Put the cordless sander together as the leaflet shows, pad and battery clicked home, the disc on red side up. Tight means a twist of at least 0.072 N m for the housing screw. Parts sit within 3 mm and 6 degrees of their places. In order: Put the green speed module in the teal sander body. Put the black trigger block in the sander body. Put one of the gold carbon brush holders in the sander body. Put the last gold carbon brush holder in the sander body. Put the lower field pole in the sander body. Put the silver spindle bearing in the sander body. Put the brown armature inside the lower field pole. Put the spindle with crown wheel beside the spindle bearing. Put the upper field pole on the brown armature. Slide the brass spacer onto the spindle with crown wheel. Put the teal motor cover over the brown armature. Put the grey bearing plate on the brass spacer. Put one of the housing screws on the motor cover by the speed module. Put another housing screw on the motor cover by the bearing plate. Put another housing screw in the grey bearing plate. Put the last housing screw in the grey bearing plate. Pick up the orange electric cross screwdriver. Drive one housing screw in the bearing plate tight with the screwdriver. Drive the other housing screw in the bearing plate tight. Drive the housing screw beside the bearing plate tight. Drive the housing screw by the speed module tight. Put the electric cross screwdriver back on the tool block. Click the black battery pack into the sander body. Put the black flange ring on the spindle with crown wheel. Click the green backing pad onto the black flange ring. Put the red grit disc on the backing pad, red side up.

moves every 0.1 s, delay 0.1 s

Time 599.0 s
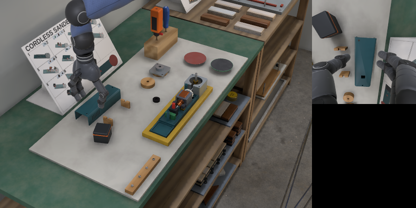C539 R438763587501600500416501555077t500449677i515549678m485549678e531643631

R501500498
hold
hold
R501499499
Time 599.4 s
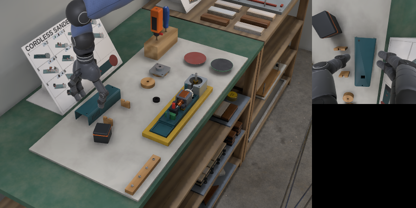C539 R438763586501600500416501555077t500449677i515549678m485549678e530642631

hold
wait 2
R501505499
R501511499
R501514499
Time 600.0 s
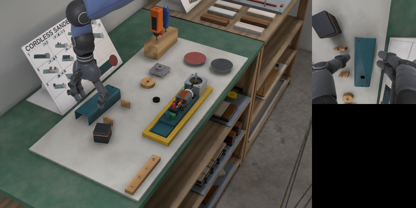C539 R438765586501600500416501555077t500449677i515549678m485549678e530644630

R501512499
R502512499
R502510499
R501506499
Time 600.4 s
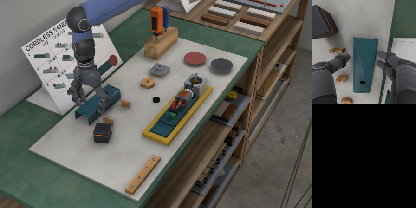C539 R438770587501600500416501555077t500449677i515549678m485549678e530647628

R501503499
hold
R501499499
hold
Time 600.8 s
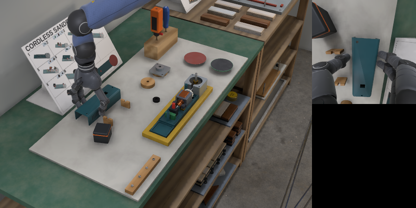C539 R438773587501600500416501555077t500449677i515549678m485549678e531648628

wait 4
R502497499
hold
R501498499
hold
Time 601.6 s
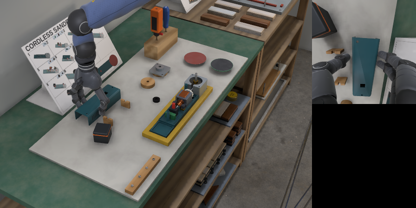C539 R438772587501600500416501555077t500449677i515549678m485549678e531648628

hold
hold
hold
R501499499
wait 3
Rt500505496i500495496m500495496
hold
